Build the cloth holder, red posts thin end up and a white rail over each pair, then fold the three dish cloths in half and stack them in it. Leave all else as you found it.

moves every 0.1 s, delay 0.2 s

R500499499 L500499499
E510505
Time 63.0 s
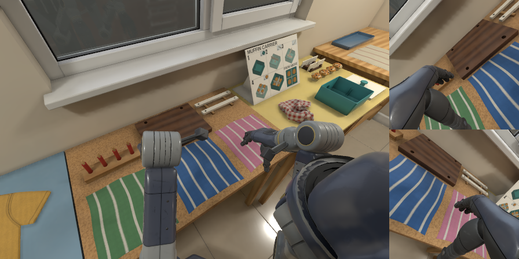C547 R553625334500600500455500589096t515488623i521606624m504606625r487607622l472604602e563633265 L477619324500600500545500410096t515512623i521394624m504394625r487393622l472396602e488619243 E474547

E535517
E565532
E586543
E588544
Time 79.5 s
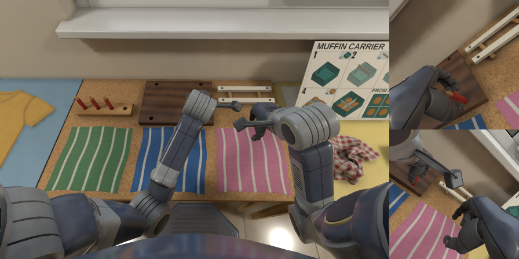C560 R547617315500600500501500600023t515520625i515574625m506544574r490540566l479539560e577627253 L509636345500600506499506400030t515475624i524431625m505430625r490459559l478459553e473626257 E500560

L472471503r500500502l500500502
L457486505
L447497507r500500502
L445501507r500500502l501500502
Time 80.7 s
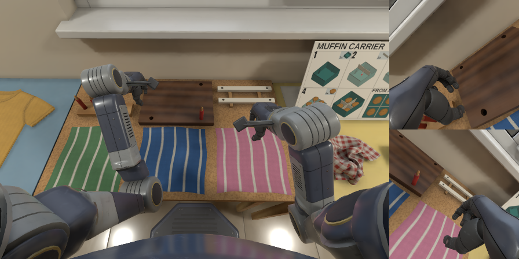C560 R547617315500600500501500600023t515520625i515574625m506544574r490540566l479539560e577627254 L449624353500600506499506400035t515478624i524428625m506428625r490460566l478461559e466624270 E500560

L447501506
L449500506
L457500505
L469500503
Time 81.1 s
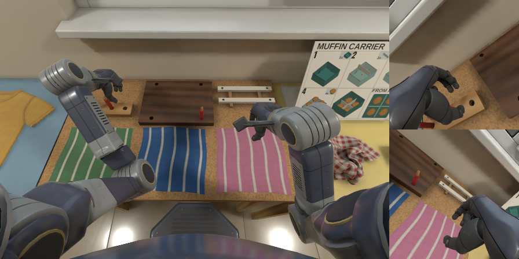C560 R547617315500600500501500600023t515520625i515574625m506544574r490540566l479539560e577627253 L428625356500600506499506400035t515478624i524428625m506428625r490460566l478461559e462622278 E500560

L483500502e496495508
L494499500e501497504
R500500499 L500499499
hold
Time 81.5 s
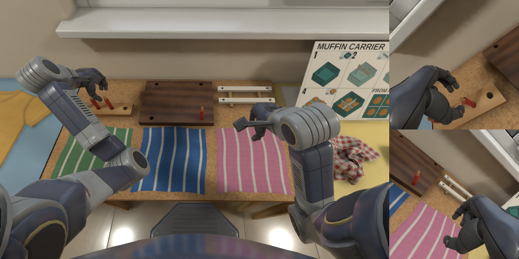C560 R547617315500600500501500600023t515520625i515574625m506544574r490540566l479539560e577627253 L416625358500600506499506400035t515478624i524428625m506428625r490460566l478461559e457619284 E500560

hold
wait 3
L501500499
hold
hold
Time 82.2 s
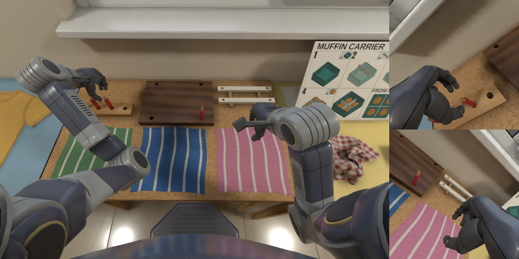C560 R546617315500600500501500600023t515520625i515574625m506544574r490540566l479539560e577627253 L417625358500600506499506400035t515478624i524428625m506428625r490460566l478461559e457619284 E500560

L500499499
L500501499t500497500i500503500m500503500
L499509500t500489500i500511500m500511500
L499518500
L499523500t500495500i500505500m500504500
L500525500t500492498i499503499m500503499r500500499l501500499
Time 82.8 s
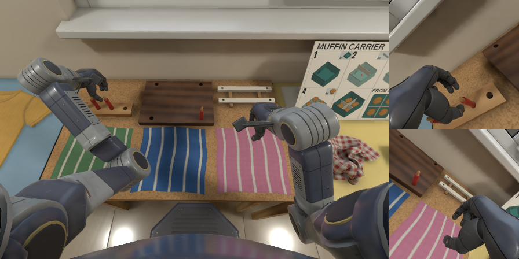C560 R546617315500600500501500600023t515520625i515574625m506544574r490540566l479539560e577627253 L416627358500600506500506400028t515475624i524432625m506432625r490460566l478461559e457619283 E500560

L500521499t500499500i500502500m500503500r500500501l501500500
L500515499t500498501i500503501
L500507499t500498500i500501500m500501500r500500501
Lt502484494i498506497m499506497r500500497l500499498
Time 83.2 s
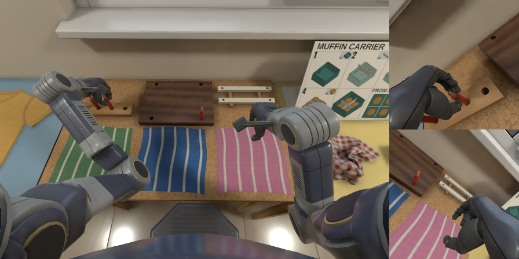C560 R546617315500600500501500600023t515520625i515574625m506544574r490540566l479539560e577627253 L416638358500600506500506400012t515466624i524439625m506440625r490460566l479461559e457623277 E500560

Lt503474488i498511495m499511494l500500497
Lt502480492i498510496m499509496r500500497
Lt502480492i498514495m500511495r500500497l501500498
Lt502479491i497515495m500512495r500500497l501499498
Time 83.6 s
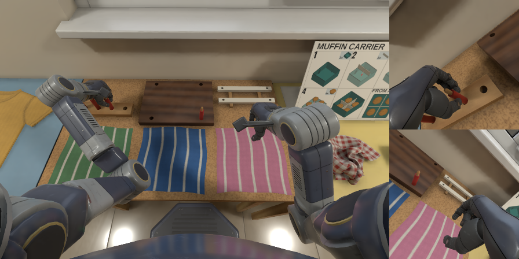C560 R546617315500600500501500600023t515520625i515574625m506544574r490540566l479539560e577627253 L416639358500600506500506400006t516462622i524439625m506442624r490460564l479461557e457623277 E500560

Lt501480491i498514495m500511495r500500497l501499498
Lt501481492i498513495m499509495r500500497l500500498
L500497499t500485494i498511496m500507496l500500498
L500487499t500486495i498510497m500506497r500499497l500500498
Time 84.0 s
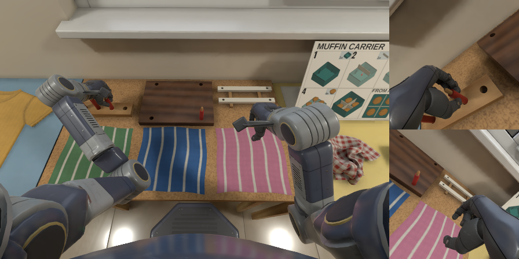C560 R546617315500600500501500600023t515520625i515574625m506544574r490540566l479539560e577627253 L416639358500600506500506400006t516462623i524440625m506442624r490460560l479460555e457623277 E500560

L502476499t500488496i498509497l500499498
L512474496
L525477492t500488496i498508497m500505498r500499499l500499499
L539487487t499489496m500504498l500499499
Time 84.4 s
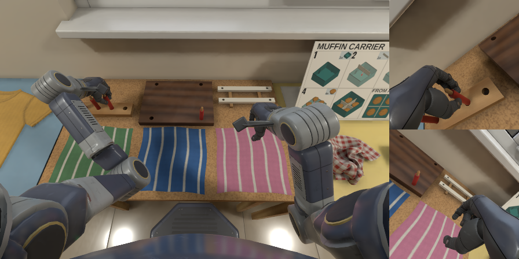C560 R546617315500600500501500600023t515520625i515574625m506544574r490540566l479539560e577627253 L417632358500600506500506400007t516463623i524440625m506442624r490459557l479460552e458621280 E500560

L547496484r499499499
L550500484r499499499e513511470
L550501484t500488496m500505498r500499499e510509470
Re503499501 L548502484e504508472
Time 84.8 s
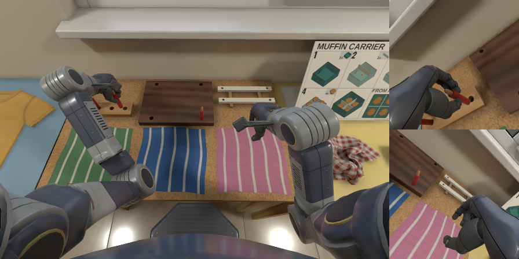C560 R546617315500600500501500600023t515520625i515574625m506544574r490540566l479539560e577627253 L435628353500600506500506400007t515464623i523440625m506442624r490458556l478458551e463625269 E500560

L544503486e501507476
L533503489
L521502493
L510501496
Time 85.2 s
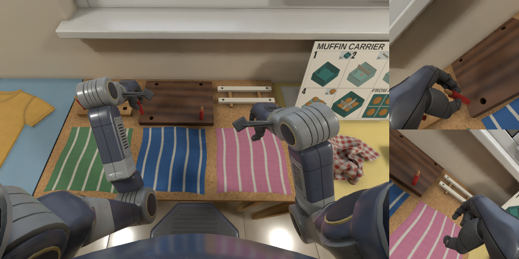C560 R546617315500600500501500600023t515520625i515574625m506544574r490540566l479539560e578627253 L453629347500600506500506400007t515464623i523440625m506442624r490458556l478458551e464628260 E500560

hold
hold
hold
hold
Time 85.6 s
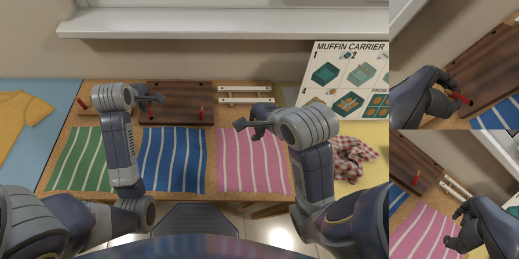C560 R546617315500600500501500600023t515520625i515574625m506544574r490540566l479539560e578627253 L459630345500600506500506400007t515464623i523440625m506442624r490458556l478458551e463629257 E500560

L499507500
L499514500
L499516499
L499514499
L500513499
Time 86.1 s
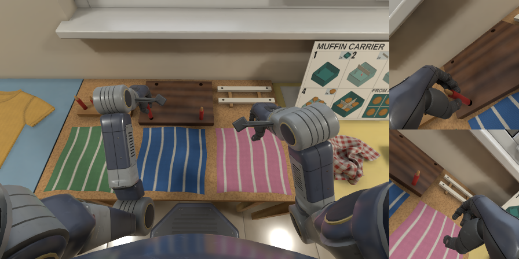C560 R546617315500600500501500600023t515520625i515574625m506544574r490540566l479539560e578627253 L459634346500600506500506400007t515464623i523440625m506442624r490458556l478458551e461630254 E500560

L500512499
L500507499
hold
hold
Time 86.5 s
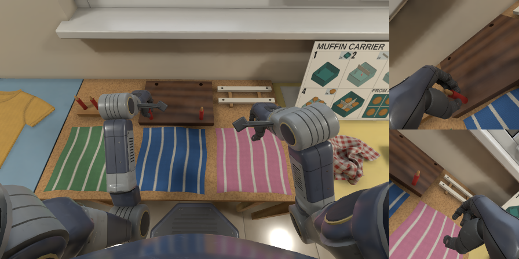C560 R546617315500600500501500600023t515520625i515574625m506544574r490540566l479539560e578627253 L459639346500600506500506400007t515464623i523440625m506442624r490458556l478458551e459630251 E500560

Lt500491497i499506498m500504498
L500500499t500497499i500502499m500501499
Lt500501500i500499500m500499500
Lt500502500i500498500m500498500
Lt500503500i500497500m500497500
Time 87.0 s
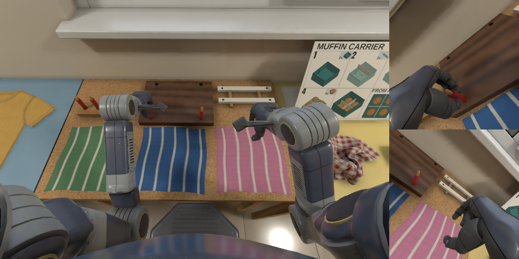C560 R546617315500600500501500600023t515520625i515574625m506544574r490540566l479539560e578627253 L459639346500600506500506400008t515464623i523440625m506442624r490458556l478458551e459630251 E500560

L499497500t500504500i500496500m500496500
L498485500t500511501i500490501m500489501r500500503l500501504
L496472499t500510501m500490501r500501504l500501503
L490464500t500508501m500492501r500502507l501502506
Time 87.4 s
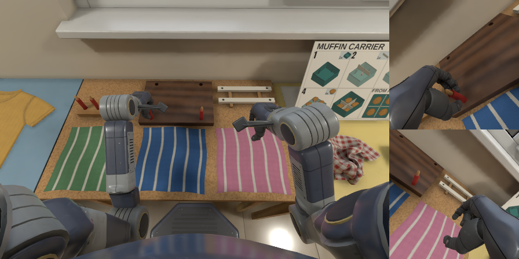C560 R546617315500600500501500600023t515520625i515574625m506544574r490540566l479539560e578627253 L459638346500600506499506400017t515468623i524435625m506438624r490458556l478458551e460630253 E500560

L481464503r500501504l500501503
L466477507r500500504l500500503
L452493510r500500502l500500502
L446501511r500500502
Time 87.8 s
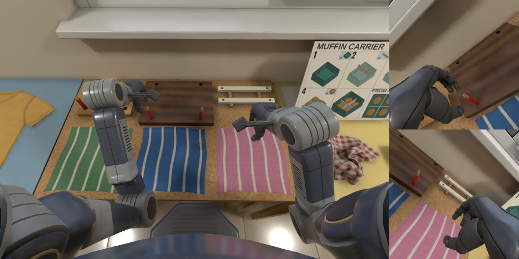C560 R546617315500600500501500600023t515520625i515574625m506544574r490540566l479539560e577627253 L454625346500600506500506400034t514478625i524428626m506428625r490459562l478461556e464627262 E500560

L446502511r500500502e493490528
L446501512l501500501
L447501512r500501501
L448501511
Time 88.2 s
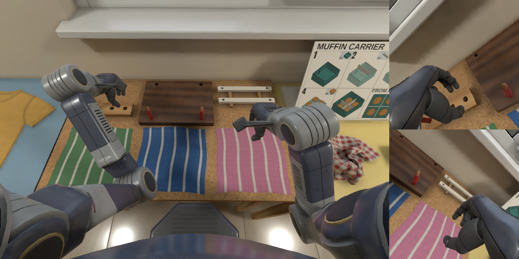C560 R546617315500600500501500600023t515520625i515574625m506544574r490540566l479539560e578627253 L432624351500600505499505400035t514478625i524428626m506428625r490459565l478461558e463623275 E500560

L452501510
L464501507
L477500504
L489499502
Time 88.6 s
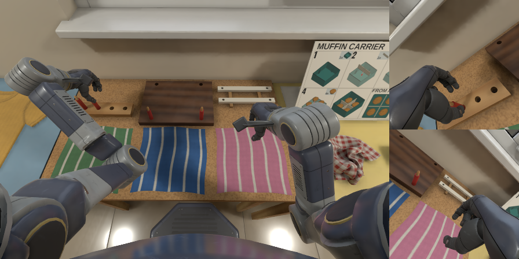C560 R546617315500600500501500600023t515520625i515574625m506544574r490540566l479539560e578627253 L409625357501600505499505400035t514478625i524428626m506428625r490460566l479460559e454617287 E500560

L497499500
hold
hold
L500509500t501495500i500506500m500504500
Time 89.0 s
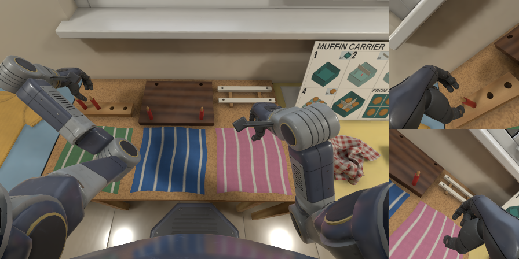C560 R546617315500600500501500600023t515520625i515574625m506544574r490540566l479539560e578627253 L403625358500600506499506400035t514478625i524428626m506428625r490460566l479460559e451615290 E500560

L499519500t501487500i500513500m500512500
L500524499m500512500
L500525499t500495500m500505500
L500521499t500497499i500504499m500502499e505505492
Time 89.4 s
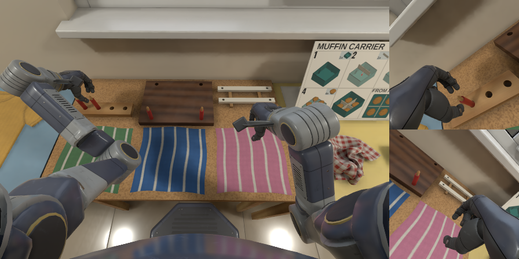C560 R546617315500600500501500600023t515520625i515574625m506544574r490540566l479539560e578627253 L403629358500600506500506400025t515473625i524434626m506432625r490460566l479460559e451617288 E500560

L500514499t500491497i499505498m500504498r500499498l500500499
L501507499t501486495i499507497m500507497r500500497l500500497
Lt501485495i499508497m500508497
Lt501485495r500500497l501500498
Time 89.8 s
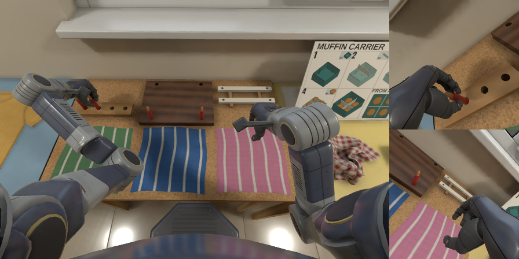C560 R546617315500600500501500600023t515520625i515574625m506544574r490540566l479539560e578627253 L403639358500600506500506400008t515465624i523443625m506440625r490460565l479460559e452619284 E500560

Lt501485495i498508498m499509497r500500497l501499498
Lt501486495i498506498l500499498
Lt501488496i499505498m500508497r500500497l500500498
Lt501490497i499504499m500505498l500500498
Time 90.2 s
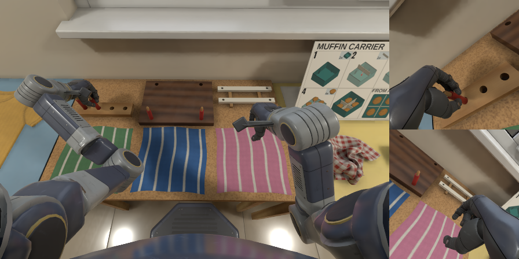C560 R546617315500600500501500600023t515520625i515574625m506544574r490540566l479539560e578627253 L403639358500600506499506400006t516463623i524444624m506440625r491460562l479460556e452619284 E500560

Lt501493497i499503499m500504498r499499497l500500498
L500499499t500495499i499502500m500503499l500499498
L500489499t500496499i500501499
L501477500t500495499m500504499r500499499l500499499
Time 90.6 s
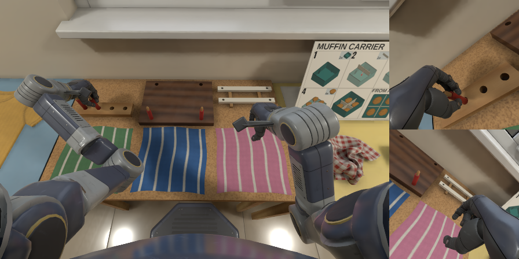C560 R546617315500600500501500600023t515520625i515574625m506544574r490540566l479539560e578627253 L403639358500600506499506400007t516464624i523444625m506440625r490460558l479460553e452619284 E500560

L510472503500499500500t500496499m500503499r500498499
L522474506500498500500r500498500
L536485510500498500500i499501500r500499501l500500501
L546495513500497500500m500504498r500500501
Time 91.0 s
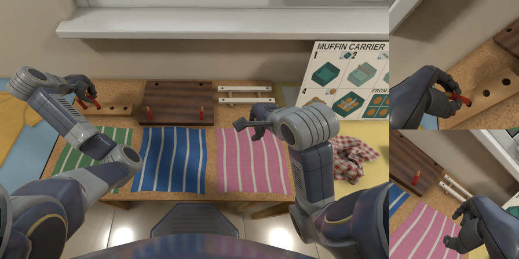C560 R547617315500600500501500600023t515520625i515574625m506544574r490540566l479539560e578627253 L406630359500600506501506400008t515465624i524444624m506439625r490458557l478458552e454617287 E500560

L550499514500496500500
L550500514500496500500e522502491
L550500514501497500500e521500493
L550500515501497500500
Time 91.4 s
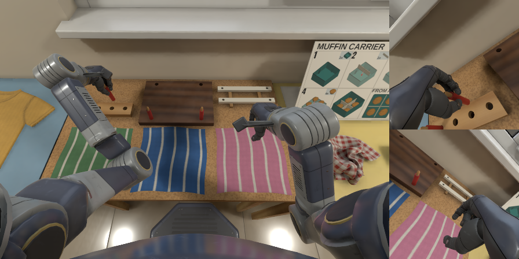C560 R546617315500600500501500600023t515520625i515574625m506544574r490540566l479539560e578627253 L423628364500600506505506400008t515465624i523443625m506440625r490458558l478458552e460618284 E500560

L549500515500497500500
L549499514500497500500m500503499r500500501l501501501
L549499514500497500500
L550500514500496500500t500496499
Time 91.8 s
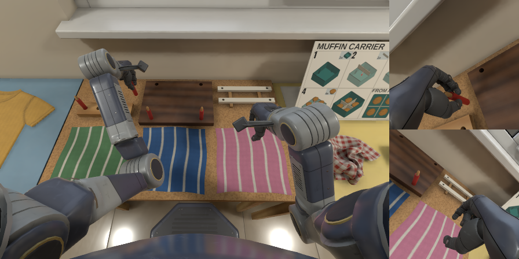C560 R546617315500600500501500600023t515520625i515574625m506544574r490540566l479539560e578627253 L447628372499600506510506401008t515465624i523443625m506440625r490458558l478458552e470618281 E500560

L550500514500496499500
L549500514501497500500
L549500514501497500500
L549500514500497500500i500501500r500501501e520484508
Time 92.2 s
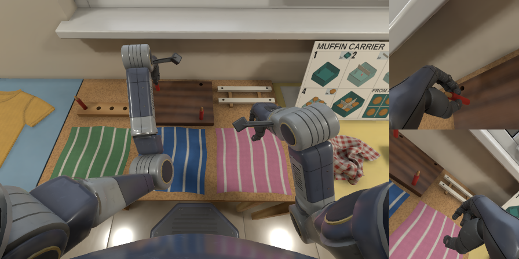C560 R546617315500600500501500600023t515520625i515574625m506544574r490540566l479539560e578627253 L469628379499600506516506401008t515465624i523443625m506440625r490458559l479459553e477614282 E500560

L548499514500496500500t500497499
L549499514501496499500
L546500514l500500501
L541501512500498500500m500502499
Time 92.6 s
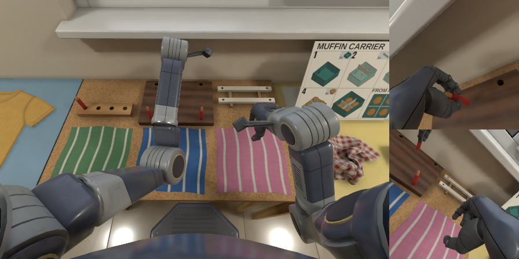C560 R546617315500600500501500600023t515520625i515574625m506544574r490540566l479539560e578627253 L489628385498600505520506402009t515465624i523443625m506440625r490459559l479459553e483609285 E500560

L531502508
L520502505m500503499
L509501502t500496499
hold
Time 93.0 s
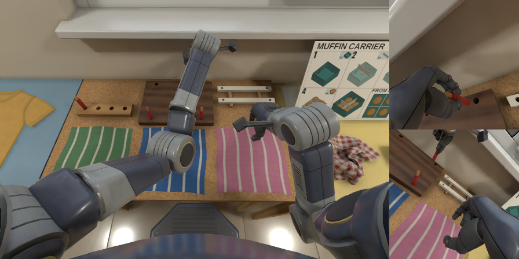C560 R546617314500600500501500600023t515520625i515574625m506544574r490540566l479539560e577627253 L508629391498600505524506403009t515465624i523443625m506440625r490459560l478459554e489599290 E500560

hold
hold
L499499499
hold
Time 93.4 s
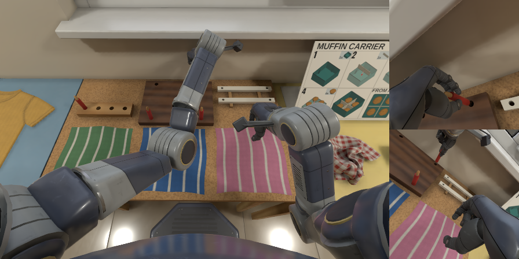C560 R546617314500600500501500600023t515520625i515574625m506544574r490540566l479539560e577627253 L509629391498600506524506403009t515465624i523443625m506440625r490459560l478459554e489599291 E500560

L498499499
Lt499497499
L498499499
hold
Lt500496499
L500503499
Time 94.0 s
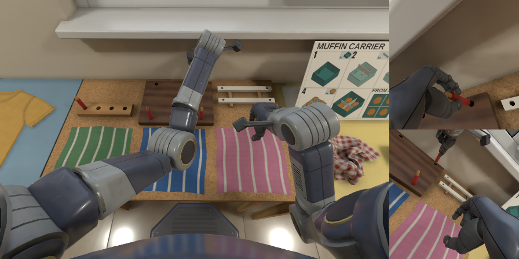C560 R546617314500600500501500600023t515520625i515574625m506544574r490540566l479539560e577627253 L509629391498600506524506403009t515466624i523443625m506440625r490459560l478459554e489599291 E500560

L501510499
L501515500
L500515500
L500514499
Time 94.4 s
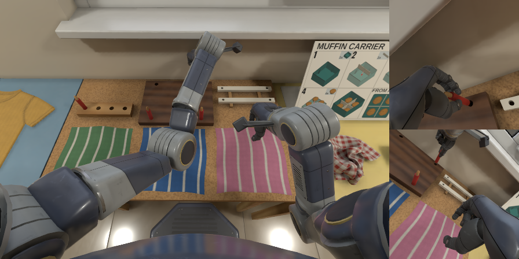C560 R546617315500600500501500600023t515520625i515574625m506544574r490540566l479539560e577627253 L509631391498600506524506403009t515466624i523443625m506440625r490459560l478459554e489599290 E500560

L499513498
L499509498
L499503499
hold
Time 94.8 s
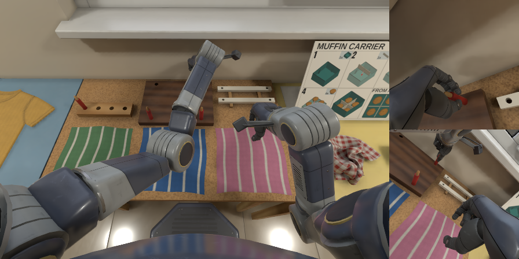C560 R546617314500600500501500600023t515520625i515574625m506544574r490540566l479539560e577627253 L510639391498600506524506403009t515465624i523443625m506440625r490459560l478459554e488601290 E500560

hold
L499501499t500498500m500502500
Lt499500500i500501500m500501500
Lt500501500i500498500m500498500
Lt500503500i500497500m500497500
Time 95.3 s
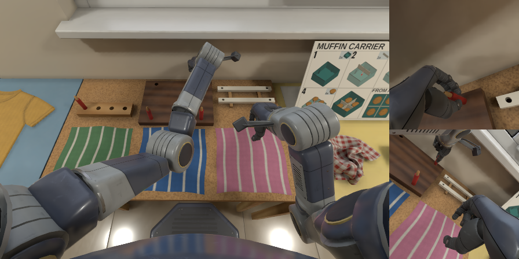C560 R546617315500600500501500600023t515520625i515574625m506544574r490540566l479539560e577627253 L510639391498600506524506403009t515466624i523443625m506440625r490459560l478459554e487601290 E500560

Lt500504500i500495500m500496500
L499496499t500508500i500490500m500492500r500500502l500500501
L498485499t500510500i500488500m500491500r500501503l500501503
L496472498i500490500r500502503l500501504
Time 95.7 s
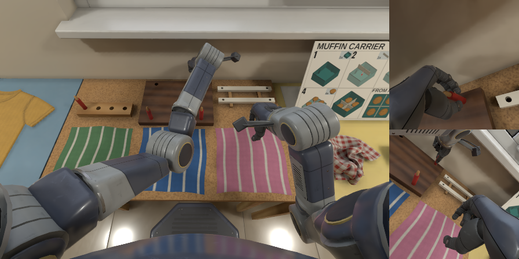C560 R546617314500600500501500600023t515520625i515574625m506544574r490540566l479539560e577627253 L510639391498600505524506403017t515470624i523439625m506436625r490459560l478459554e487601290 E500560

L490464496r500501503l501501503
L482464494
L468477491500502500500r500500502l501500501e497507495
L454492487500503500500r500500502l500500501
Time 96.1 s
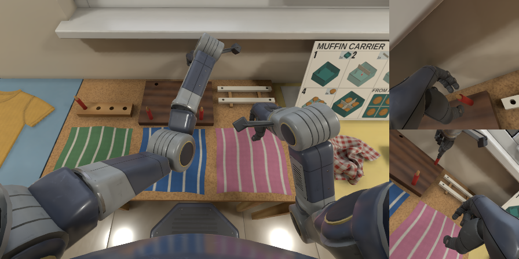C560 R546617314500600500501500600023t515520625i515574625m506544574r490540566l479539560e577627253 L508629391498600506524506403035t515478624i524428625m506428625r490460563l478461558e488600290 E500560

L448499485500503500500
L447500485500503500500
L448501486500503500500
L449501485499503500500
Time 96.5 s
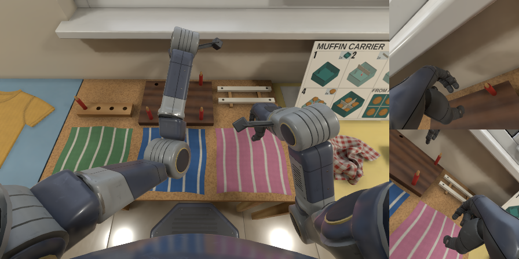C560 R546617315500600500501500600023t515520625i515574625m506544574r490540566l479539560e577627253 L490623386499600506520506402036t515479624i524428625m506428625r490460566l479461559e485606287 E500560

L448500485499503500500
L448500485500503500500
L448501486500503500500e485507499
L448501485500503500500e486505502
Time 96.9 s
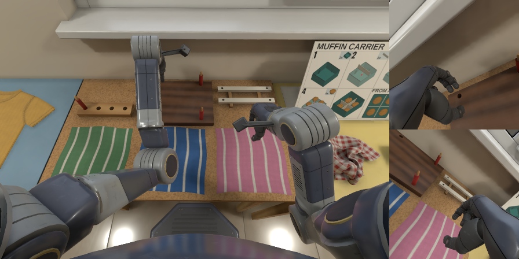C560 R546617315500600500501500600023t515520625i515574625m506544574r490540566l479539560e577627253 L467624380499600506515506401036t515479624i524428625m506428625r490460566l479461559e477613284 E500560

L449500485500503500500
L449500485500503500500
L448500486500503500500
L448501485500503500500
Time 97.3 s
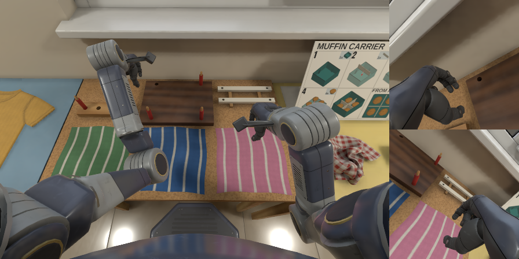C560 R546617315500600500501500600023t515520625i515574625m506544574r490540566l479539560e578627254 L442624373500600506510506401036t515479624i524428625m506428625r490460566l479461559e468616285 E500560

L449501485500503500500
L449500485500503500500
L449500486500503500500
L449500486500502501500e478491513
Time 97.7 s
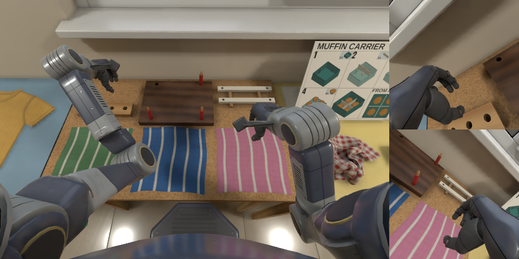C560 R546617315500600500501500600023t515520625i515574625m506544574r490540566l479539560e578627254 L419624367500600506505506400036t515479624i524428625m506428625r490460566l479461559e458615288 E500560

L451500485500502501500
L456500486500503500500
L466500490
L478499494500501500500
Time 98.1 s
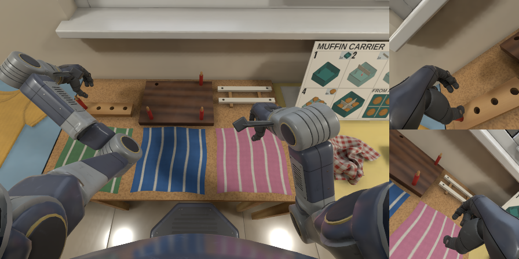C560 R546617315500600500501500600023t515520625i515574625m506544574r490540566l479539560e578627253 L400625361500600506502506400036t515479624i524428625m506428625r490460566l479461559e450613292 E500560

L490499496
hold
hold
hold
